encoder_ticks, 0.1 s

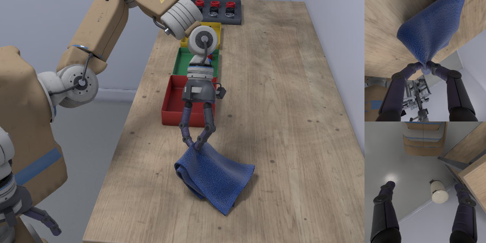R joints 128 -12 -88 90 -84 34 105, 283 22 968, 0 0 -100, 0 100 0, 126, tips 0 -74 146, 0 74 147. L joints 37 135 -38 123 -32 46 -48, 280 449 999, 38 -40 -83, 92 17 34, 2, tips 0 9 145, 0 -9 146. Torso joints 391. Camera 851 -51 1603, -63 51 -58, 63 78 0
3509,1907,1052,3072,1093,2437,3243,126,0,-74,146,0,74,147,2471,3587,1615,3442,1679,2574,1498,2,0,9,145,0,-9,146,391

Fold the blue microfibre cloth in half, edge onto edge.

3510,1907,1052,3071,1093,2437,3242,126,0,-74,146,0,74,147,2534,3583,1567,3502,1635,2548,1475,0,0,-20,126,0,33,114,390
